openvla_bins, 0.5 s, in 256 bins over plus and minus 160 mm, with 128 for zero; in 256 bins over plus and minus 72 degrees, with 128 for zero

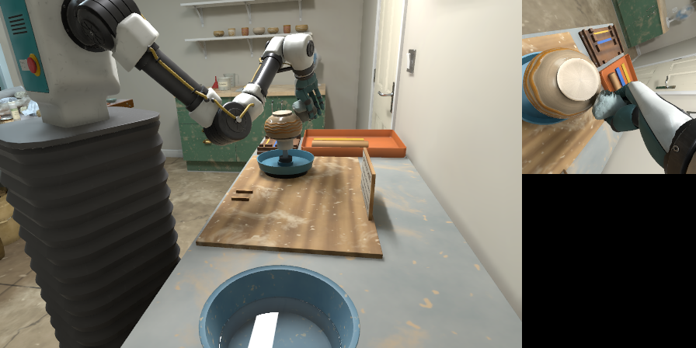R 163 -188 1060, 39 90 18, -6 -17 98, 0, tips 17 46 122, 22 59 125, 4 55 125, -13 51 122, -28 54 109. Base. Camera 412, -5 -93 -36

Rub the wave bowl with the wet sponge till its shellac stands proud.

135 145 125 126 128 138 0 128 128 128 128 128 128 128 128 128 128 128 128 128 128 128 128 128 128
